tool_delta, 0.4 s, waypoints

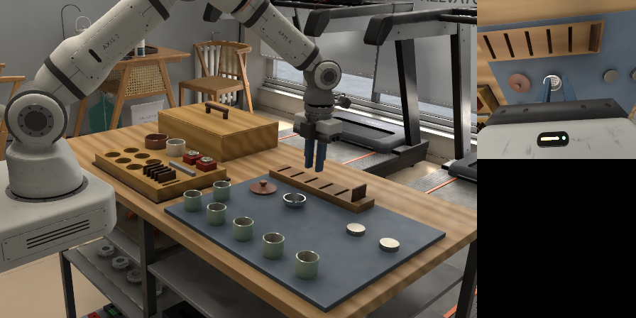R 193 441 1138, -1 100 0, 66 1 -75, 22. Base. Camera 554, 1 35 94, 100 -2 0

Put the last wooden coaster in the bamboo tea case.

R571590520500500500500
